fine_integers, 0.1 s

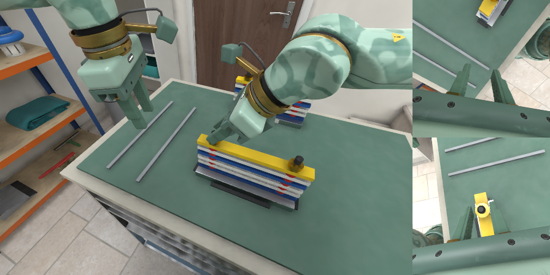R 437 27 164, 16 55 -82, 96 -27 1, 30. L 420 169 211, 7 -11 -99, -99 -8 -6, 38. Base. Head 8 46. Camera 174 12 425, 68 10 -73, 14 -99 0
43717,2714,16432,-21434,-16357,-6865,2983,41964,16866,21054,22788,-21035,1944,3760,0,0,0,1433,8110

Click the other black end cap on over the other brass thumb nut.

43636,2296,17181,-21436,-16354,-6864,2982,41952,16867,21049,22788,-21034,1943,3761,4,-2,3,1441,8110
